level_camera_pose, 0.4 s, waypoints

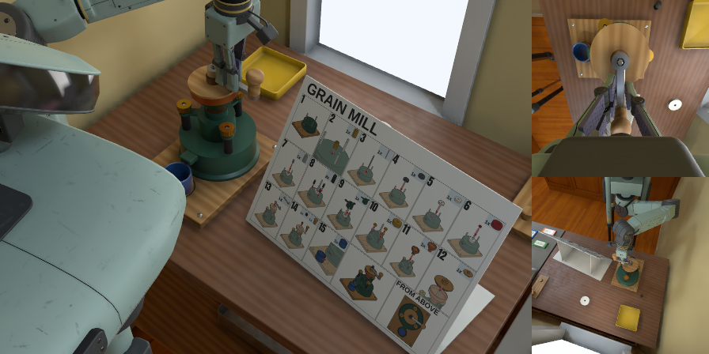R -65 769 970, -5 100 4, 60 0 80, 14. Base. Camera 1004, 0 73 68, 100 1 0
R484692493495600504560500580014 B500500500

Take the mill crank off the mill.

R483680494500600500561500580008
